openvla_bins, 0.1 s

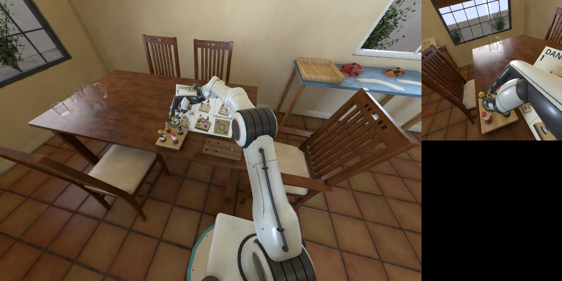R -214 -132 803, -52 83 19, -70 -54 46, 3, tips 21 47 177, 23 79 179, 9 63 95, -14 59 84, -30 58 76. Camera 1487, 0 -65 -76

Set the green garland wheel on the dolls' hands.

120 129 132 128 128 128 0 128 128 128 128 128 128 128 128 128 128 128 128 128 128 128
